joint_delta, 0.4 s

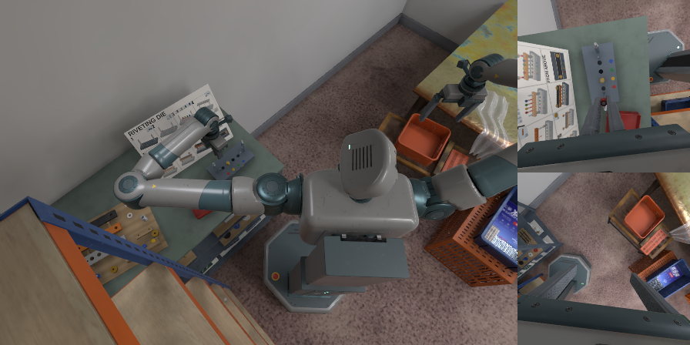R joints -13 137 4 121 -52 59 -153, 452 -414 314, 0 0 -100, 0 -100 0, 128. L joints 85 94 -87 135 90 -89 -4, 351 475 164, 0 -1 -100, -70 -71 1, 15. Torso joints 754. Base. Camera -231 247 1253, 42 4 -91, 4 -100 -3

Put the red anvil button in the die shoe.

L422485436487400602512485
